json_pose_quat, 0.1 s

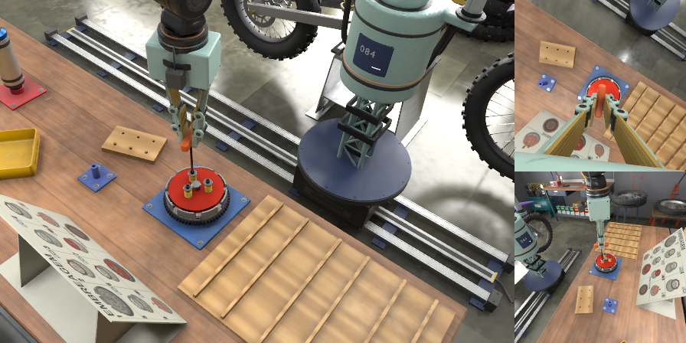R 917 -70 219, 0 0 -100, -40 92 0, 16. Base. Camera 1454 472 960, -55 -37 -75, -61 79 6
{"arm": {"position": [0.917, -0.070, 0.219], "rotation": [0.000, -0.204, 0.979, 0.001], "gripper": 0.016}, "base": [0.000, 0.000, 0.000]}

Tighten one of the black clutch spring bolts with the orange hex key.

{"arm": {"position": [0.917, -0.069, 0.219], "rotation": [0.000, -0.379, 0.926, 0.001], "gripper": 0.001}}
